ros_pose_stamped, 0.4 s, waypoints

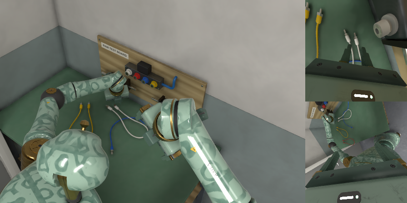R 329 -29 1326, 12 52 -85, 4 -86 -52, 110. L 567 554 848, 13 29 -95, 92 -39 1, 28. Base. Camera 8 -418 1943, 45 55 -70, 79 -61 2
right_pose: {position: {x: 0.3293, y: -0.0287, z: 1.3256}, orientation: {x: -0.961, y: -0.003, z: -0.062, w: 0.268}}
right_gripper: {position: 0.1100}
left_pose: {position: {x: 0.5666, y: 0.5536, z: 0.8481}, orientation: {x: -0.821, y: -0.548, z: -0.134, w: 0.086}}
left_gripper: {position: 0.0285}
base: {forward: 0.0000, left: 0.0000, turn_left: 0.000}

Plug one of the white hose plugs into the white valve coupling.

right_pose: {position: {x: 0.3292, y: -0.0288, z: 1.3256}, orientation: {x: -0.961, y: -0.003, z: -0.062, w: 0.268}}
left_pose: {position: {x: 0.5678, y: 0.5533, z: 0.8444}, orientation: {x: -0.813, y: -0.557, z: -0.140, w: 0.093}}
left_gripper: {position: 0.0255}
base: {forward: 0.0001, left: 0.0000, turn_left: 0.000}
